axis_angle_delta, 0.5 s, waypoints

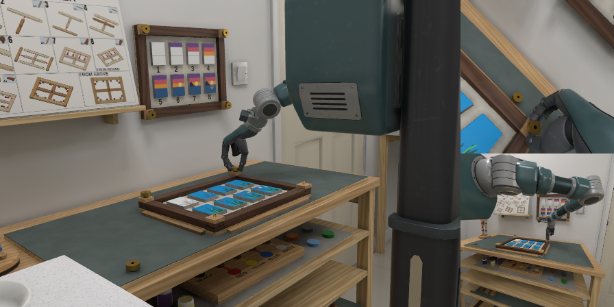R 566 -244 64, 0 1 -100, 98 20 0, 18, tips 15 30 124, 24 63 125, 6 64 125, -10 42 56, -22 42 51. Base. Camera -318 698 357, 68 -71 -19, -73 -69 -4

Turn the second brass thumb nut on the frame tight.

position: 0.1 0.0 0.0; rotation: 0.00 0.00 -1.00 51.6; gripper: 0.3; thumb: 0.1 1.1 -0.3; index: -0.1 -0.5 -0.1; middle: 0.0 -0.5 -0.2; ring: 0.0 0.0 0.0; little: 0.0 0.0 0.0
